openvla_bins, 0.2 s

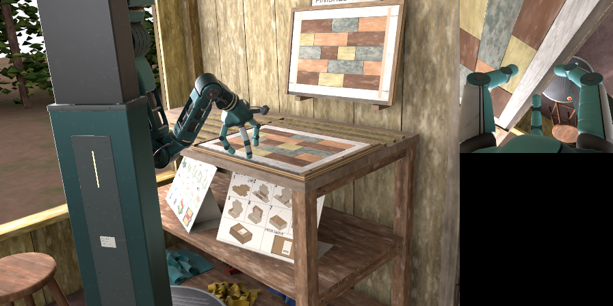R 48 -13 1432, 24 87 42, -72 45 -53, 70, tips 0 -44 153, 37 22 152, -37 22 152. Base. Camera 452, -8 -95 -29

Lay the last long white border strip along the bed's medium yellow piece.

126 113 122 128 128 128 148 128 126 128 129 129 128 127 129 128 128 128 128
